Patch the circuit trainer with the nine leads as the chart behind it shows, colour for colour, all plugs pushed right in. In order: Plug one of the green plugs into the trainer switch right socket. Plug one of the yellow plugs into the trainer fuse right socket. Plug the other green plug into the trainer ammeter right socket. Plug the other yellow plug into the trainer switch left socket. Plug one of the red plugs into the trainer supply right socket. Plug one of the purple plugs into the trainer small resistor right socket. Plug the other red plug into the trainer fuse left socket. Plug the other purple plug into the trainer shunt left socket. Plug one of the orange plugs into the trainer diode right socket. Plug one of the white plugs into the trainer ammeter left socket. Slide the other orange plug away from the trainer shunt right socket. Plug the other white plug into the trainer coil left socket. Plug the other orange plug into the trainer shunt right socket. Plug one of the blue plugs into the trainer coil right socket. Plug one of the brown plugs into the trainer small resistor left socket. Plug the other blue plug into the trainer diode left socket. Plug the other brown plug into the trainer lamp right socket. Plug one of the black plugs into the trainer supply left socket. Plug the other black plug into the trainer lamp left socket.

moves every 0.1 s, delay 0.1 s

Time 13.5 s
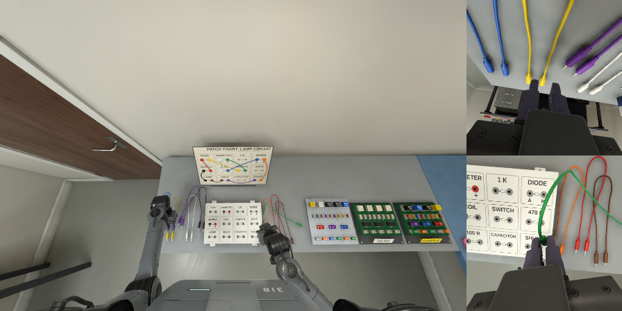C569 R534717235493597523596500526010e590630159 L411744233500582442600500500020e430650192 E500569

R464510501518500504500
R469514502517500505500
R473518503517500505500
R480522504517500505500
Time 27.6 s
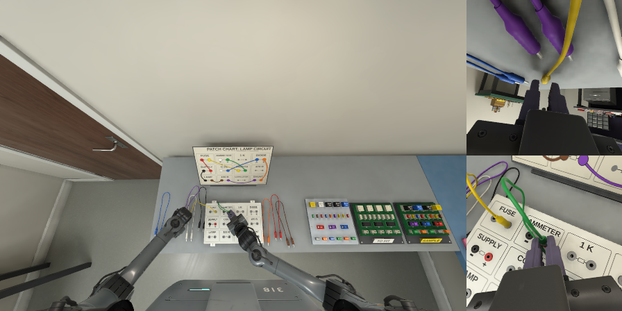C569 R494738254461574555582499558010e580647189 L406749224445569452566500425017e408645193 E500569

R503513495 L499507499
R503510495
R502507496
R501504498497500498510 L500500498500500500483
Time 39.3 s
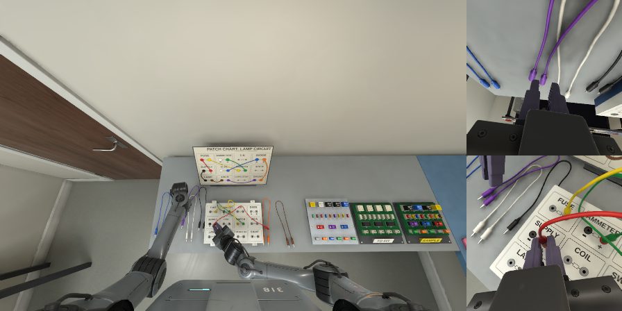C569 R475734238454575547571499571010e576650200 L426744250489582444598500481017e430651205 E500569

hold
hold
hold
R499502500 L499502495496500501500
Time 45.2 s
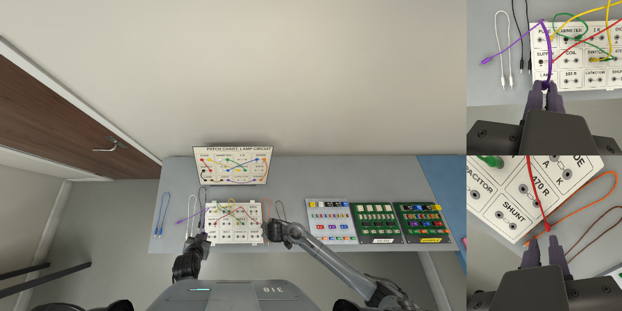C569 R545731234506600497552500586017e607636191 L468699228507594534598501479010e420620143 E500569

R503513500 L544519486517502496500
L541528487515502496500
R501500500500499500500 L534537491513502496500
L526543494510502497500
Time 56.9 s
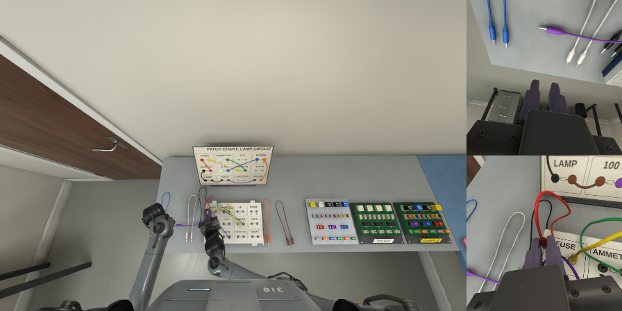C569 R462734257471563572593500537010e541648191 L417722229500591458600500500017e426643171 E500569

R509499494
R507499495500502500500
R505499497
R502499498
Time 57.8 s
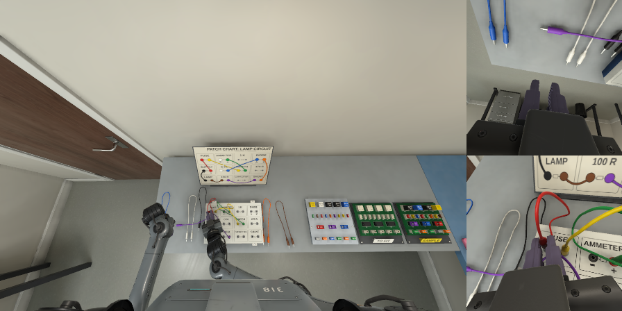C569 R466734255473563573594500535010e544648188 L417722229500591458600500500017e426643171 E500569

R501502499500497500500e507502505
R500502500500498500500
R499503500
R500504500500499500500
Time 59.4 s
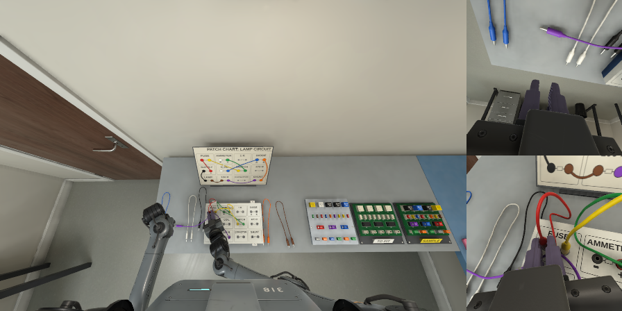C569 R466739255469563572592500540010e543648191 L417722229500591458600500500017e426643171 E500569

hold
hold
hold
hold
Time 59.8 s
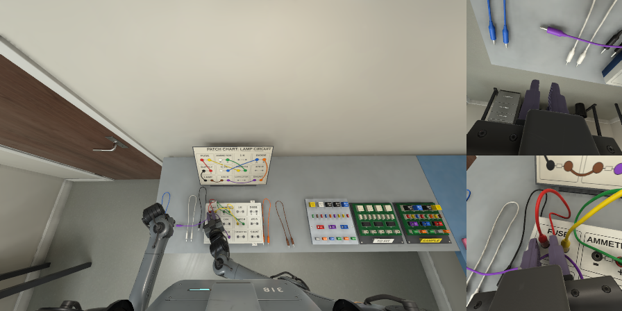C569 R466740254470563571592500539017e543648191 L417722229500591458600500500017e426643171 E500569

R503493492 L501502500500504500500
R506484484 L502503501499509500500
R509477480495501498500 L504504500498513500500
R508472483490502496500 L504505501498516500500
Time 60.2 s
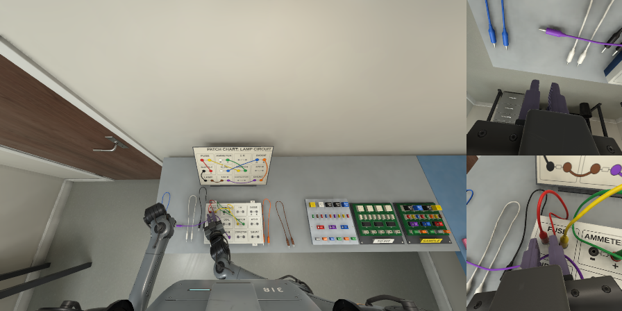C569 R467737251470564571592500539017e547648188 L418723229497590457600500494017e425643171 E500569

R506470487486502494500e516498487 L504507503498517500500
R504471490484502493500 L504507504498518501500
R504471492484503493500 L505507504498518501500
R509472492484503493500 L505507502498518500500
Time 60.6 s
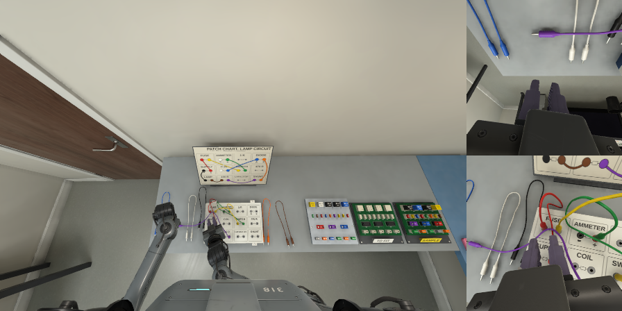C569 R470724245477579557593500537017e554647181 L420726230485589456595500468017e418642174 E500569

R525476492485504494500 L505508503499518500500
R542482493487505495500 L505508504499518501500
R552490493487506496500 L506509503498518501500
R555496493487506496500e526499496 L505509504498518501500
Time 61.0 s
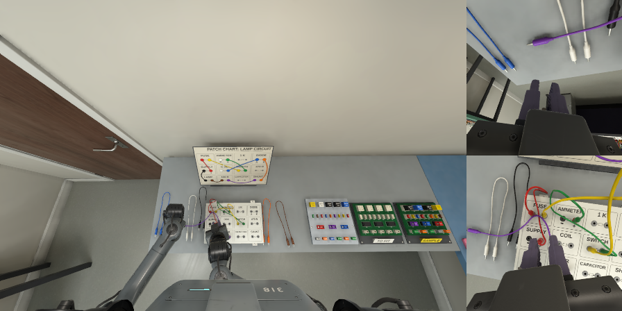C569 R481713241487591539595500532017e556646177 L422729232472587460583500444017e411642178 E500569

R555501493487506496500e527499499 L504509504499518501500
R555505493487506496500 L505509504499518501500
R554509492486506496500 L505510503499518502500
R553512492485507496503 L505510504499518502500
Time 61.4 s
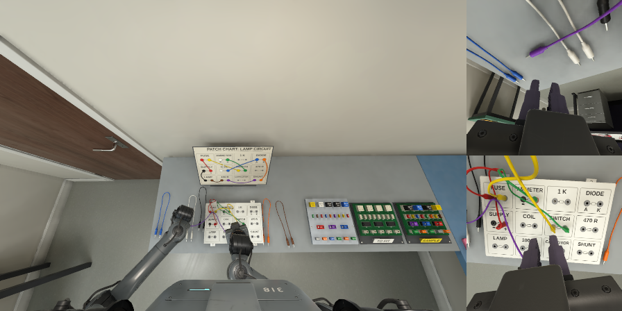C569 R504713237494598521597501523017e568645175 L424733233460586467564500423017e405642185 E500569

R550514492484507496500 L504510505499517501500
R547517492483507497500 L504511505499517501500
R542519493483507497500 L504511504499518502500
R538521492483506498500 L504511504499518502500
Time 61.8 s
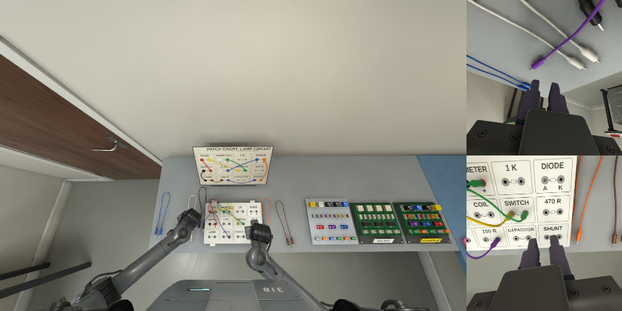C569 R527719234500600497599500513020e573643170 L426738235450584478540500408017e401642194 E500569

R534523493483506498500 L505511505499517501500
R529524492483507499500 L504510504499516501500
R525525495484507499500 L503508503500513501500
R521527495484507499500 L501505503500508501500
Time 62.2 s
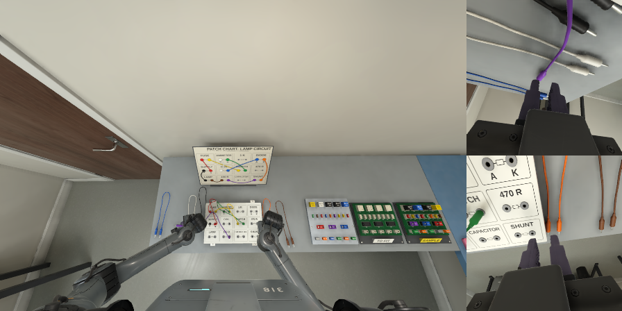C569 R543730230500595468600500502020e563645174 L428743237444582493512500401017e398642205 E500569

R517527495484506500500 L501503501500504500500
R512525496485506501500
R508520497489505500500 L500500500500500500500
R504513498493503500500
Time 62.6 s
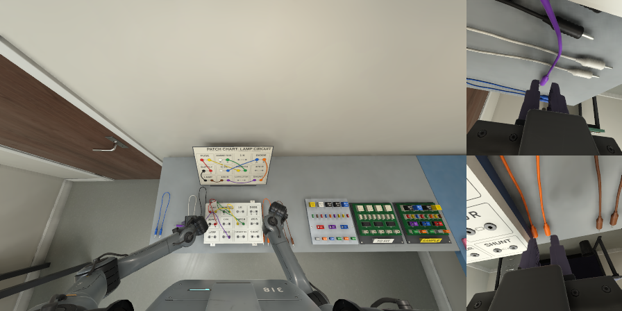C569 R549740228496586448600500493020e557648183 L428744237443582496507500400017e398642206 E500569

R502506499496501500500
hold
hold
hold
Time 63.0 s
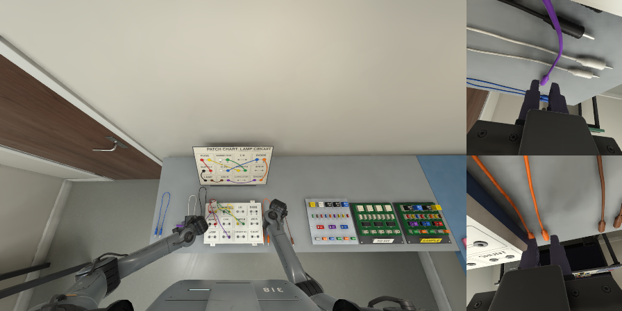C569 R550744227494582442600500490020e556649189 L428744238443582496507500400017e398642206 E500569

L496501499500501503500
L491502498500503507500
L488503498500504510500
L485505498499505511500
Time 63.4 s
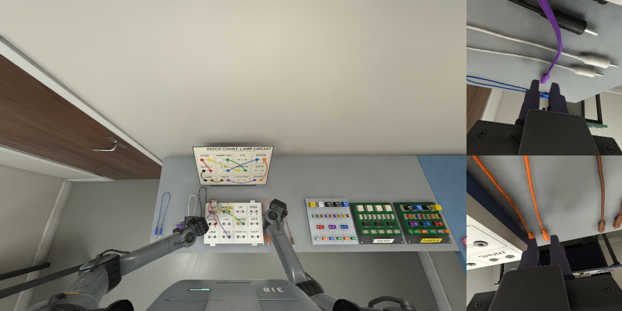C569 R550744227495582443600500490020e556649189 L426745237437578498504500400017e399642209 E500569

L484507498499505512500
L485508499500504511500
L490511500500503507500
L495513500
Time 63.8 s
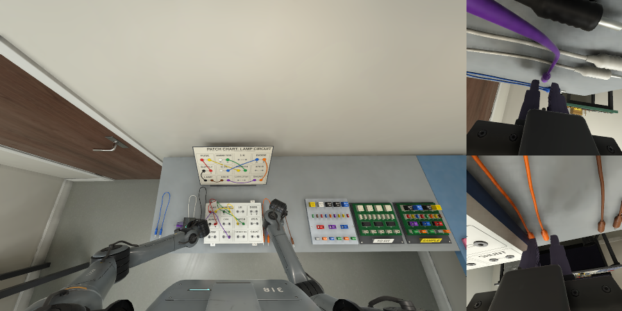C569 R550744227495582443600500490020e556649189 L419748237425566502497500400017e403644215 E500569

L498509499
hold
hold
L500500500500500500483
hold
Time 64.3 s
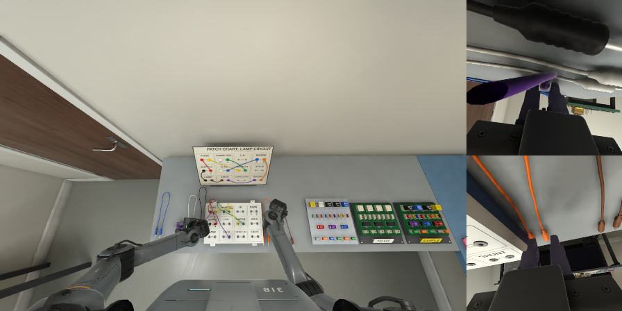C569 R550744227495582443600500490020e556649189 L418751236425566503496500400017e407645215 E500569

hold
hold
hold
hold
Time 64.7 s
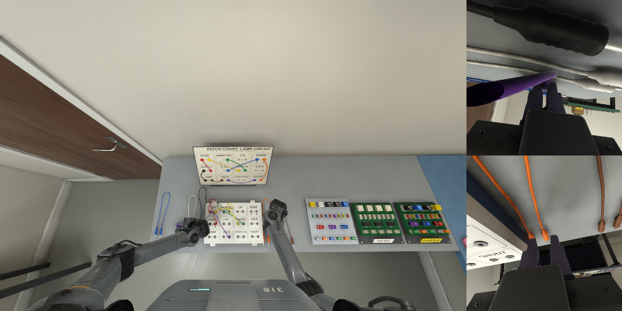C569 R550744227495582443600500490020e556649189 L418751236425566503496500400010e407645215 E500569

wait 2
L501491499500498497500
L503482498500495492500
L505474497500492488500
L510470497501491486500
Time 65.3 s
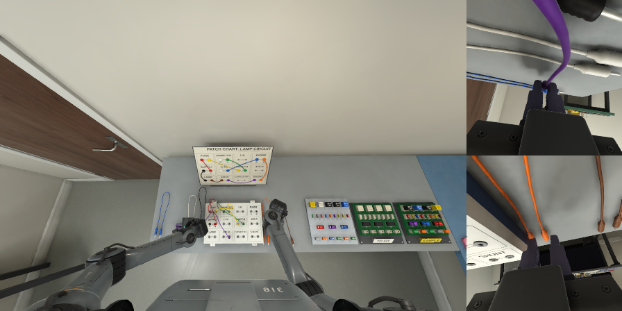C569 R550744227495582443600500490020e556649189 L419746236430572499502500400010e401643213 E500569

L515468497502490485500
L517468497502490485500
L519469496503490485500
L521470496503490484500
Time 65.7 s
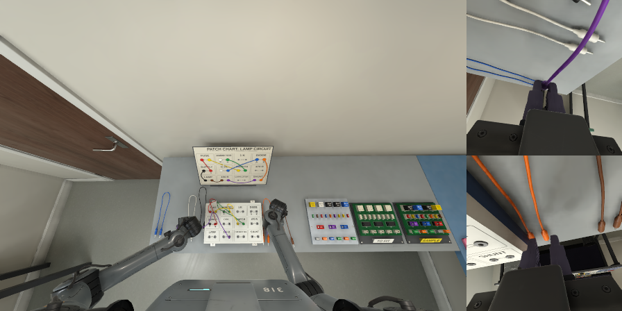C569 R550744227495582443600500490020e556649189 L427730234452587491518500402010e390636195 E500569

L524471496504490484500
L526472495505489485500
L529473495505489485500
L531474495505490485500
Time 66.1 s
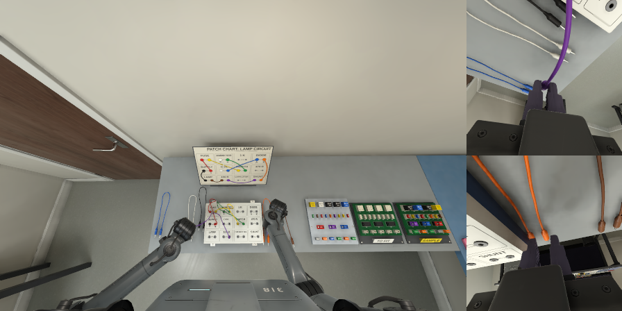C569 R550744227495582442600500490020e556649189 L436718233473596491532500405010e391633181 E500569

L533476495506490486500
L535477495507490486500
L537479495507489486500
L540481494508489486500e519493476
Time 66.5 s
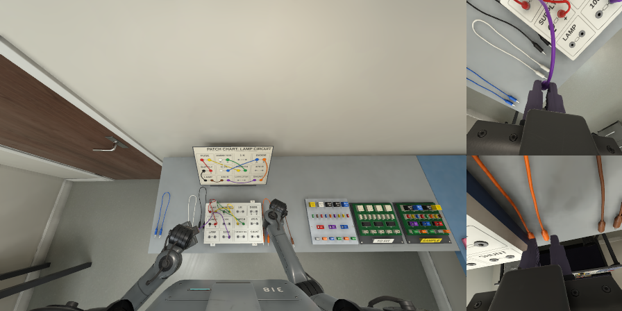C569 R550744227495582443600500490020e556649189 L451708230495600498546500411010e400630164 E500569

L543483494509490487500e512493483
R500500500 L546485493509490487500e506494489
L549488494509490487500e506498493
L552491493510490487500e514500491
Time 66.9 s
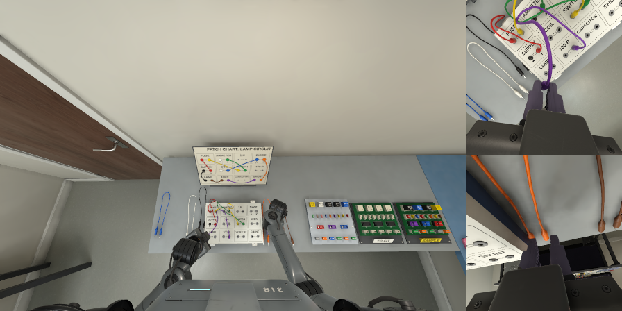C569 R550744227495582443600500490020e556649189 L473700227517598514562500421010e406628156 E500569

R501500500 L555496493511490488500
L556501492511490489500
L555506493510491489500
L553512493510492490500
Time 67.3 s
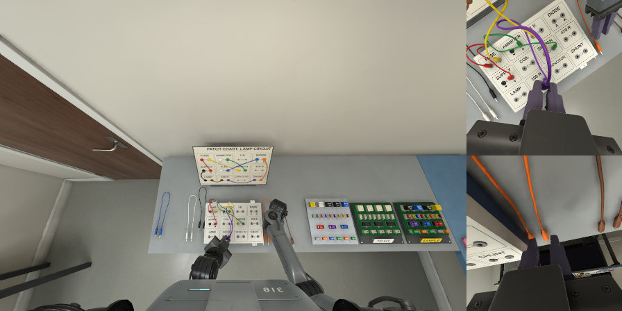C569 R551744227495582443600500490020e556649188 L495700224528591530572500431010e415628152 E500569

L550520494509493492500
L546528495508493493500
L540535497507495494500
L532541498506496495500
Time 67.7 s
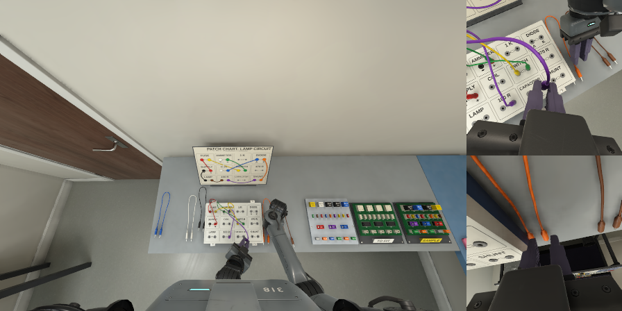C569 R551744227495582443600500490020e556649189 L516710222534582545579500439010e429630151 E500569

L522546499505497496500
L513547500503498498500
L505538501501499499500
L501526501
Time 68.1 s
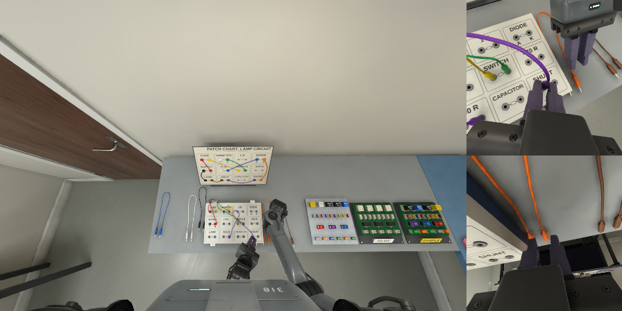C569 R551744227495582443600500490020e556649188 L525729222536577552582500443010e440636158 E500569

L499513500
L499504500
hold
L500500500
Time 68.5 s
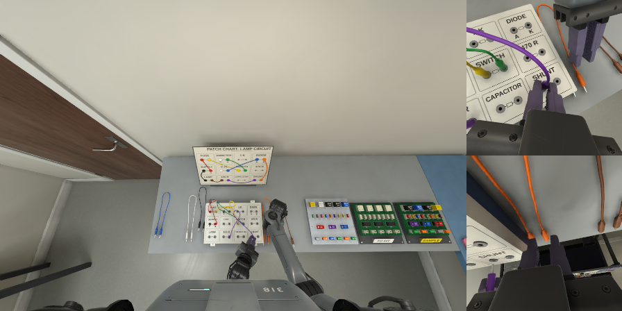C569 R551744227495582443600500490020e556649188 L525734222536577552582500443010e442638161 E500569

hold
hold
R499502495497500500497 L500503499
R499503489492499501500 L500505498
R498504485489498501500 L500505499
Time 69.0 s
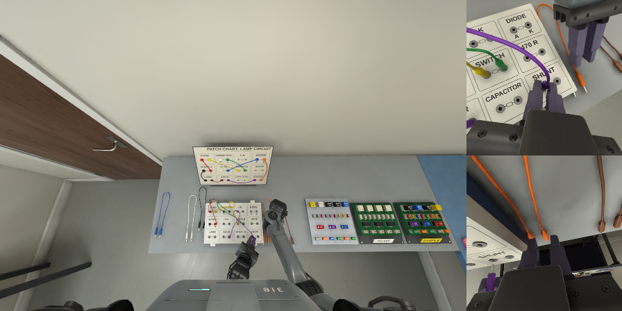C569 R550744226495581441600500490020e556649189 L525735222536577552582500443010e442638161 E500569

R499505483488498501500e499502519 L500505500
R499509484489498501500e495502521 L499509499
R499512488491499501500 L499513498
R499512491495499500500 L498514496
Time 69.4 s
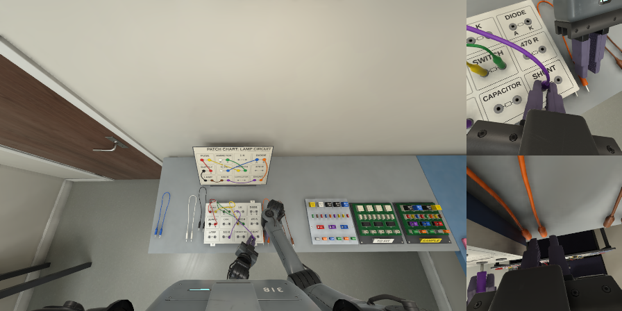C569 R550748219495568427600500494017e554651199 L525738221537577553582500443010e444639163 E500569

R500510496498499500500 L498514495
R500506499 L497513495
L497510495
L498507496
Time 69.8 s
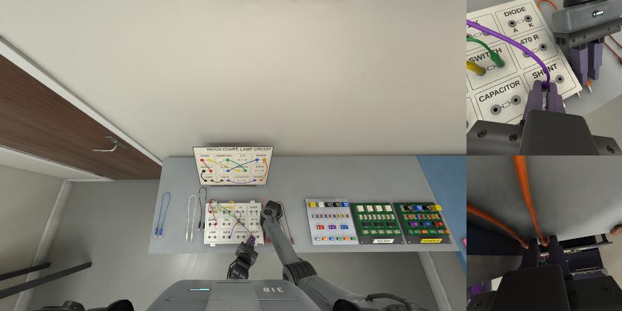C569 R549751217496565424600500494017e553651202 L525740222537575554582500443010e444640163 E500569

R501501499501500500483 L499504497497500502510
L499503498497500502507
hold
hold
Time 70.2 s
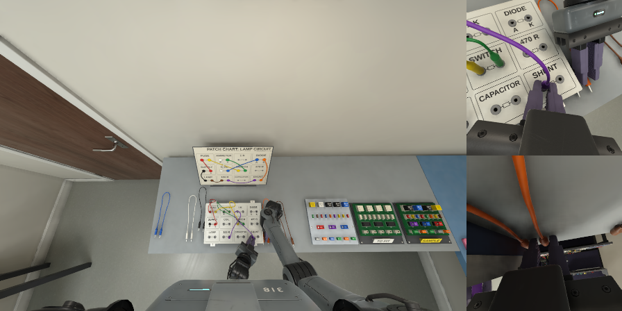C569 R550751217496566425600500494016e553651201 L525740222536576553583500444010e445639163 E500569

hold
L500500500500500500500
hold
hold
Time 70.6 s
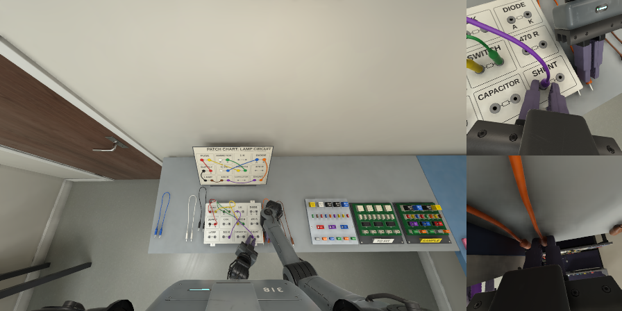C569 R550751217496566425600500494010e553651201 L525741221536577552582500443017e445640164 E500569

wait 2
Re502500494
hold
Re503500492
R500499499501500500500 L498498499
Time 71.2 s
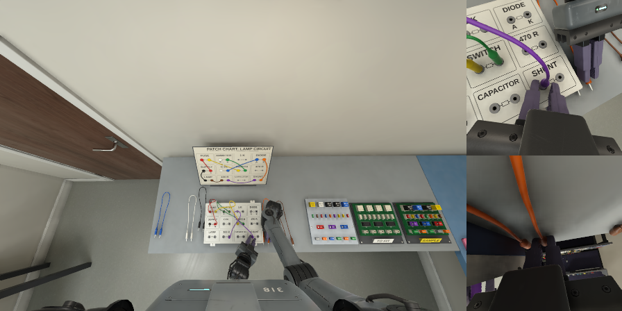C569 R550751217496566425600500494010e553651200 L525740221536577552582500443017e445640164 E500569

R500490500504500500500e507497476 L495490493
R500480502508499499500 L491480488
R500473503513497499500 L486470485498500501500
R498469507516496500500 L480462488497499502500
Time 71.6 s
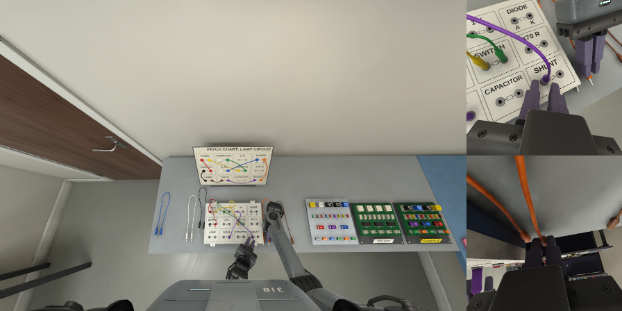C569 R550745218497572431600499496010e558649185 L522734218536578552582500443017e438636157 E500569

R496467509517496500500 L474458493496497503500
R496468510517497500500 L470460498495496504500
R496471512517497501500 L464464502493496505500
R495474514517496501500 L458469506491495505500
